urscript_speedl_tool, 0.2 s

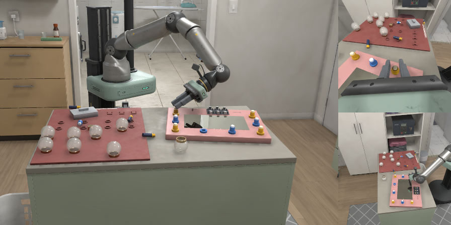R 42 492 1401, -81 52 -29, -36 -5 93, 24. Base. Camera 563, 1 35 94, 100 -3 0

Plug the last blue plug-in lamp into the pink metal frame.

speedl(in_tool([0.159, -0.023, 0.106, -0.39, -0.35, -0.78]), a=5)
rq_move(199)
set_base([0.000, 0.000, 0.00])
